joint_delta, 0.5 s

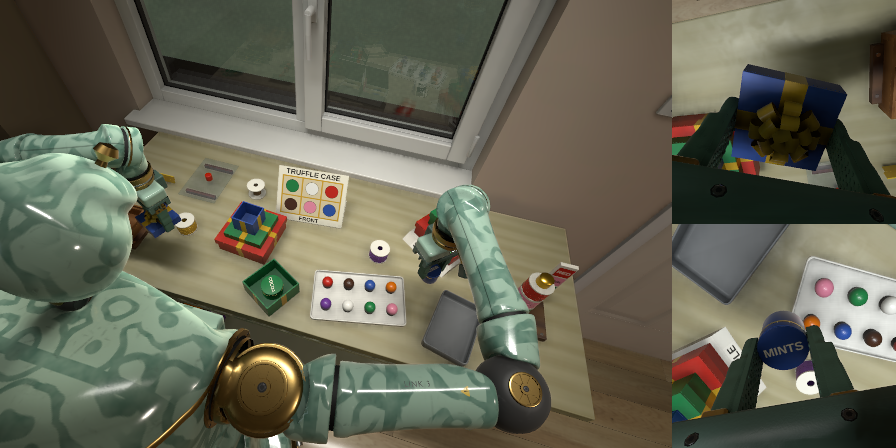R joints 113 80 -94 103 133 -119 24, 452 -462 192, 0 -1 -100, -63 77 -1, 37. L joints 94 46 -71 128 141 -130 105, 400 174 190, -1 0 -100, 41 91 -1, 70. Torso joints 238. Base. Camera 11 -327 853, 60 12 -79, 27 -96 6

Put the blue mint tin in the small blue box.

R475324519580511534456496 L500501501500501500500499 B500500500
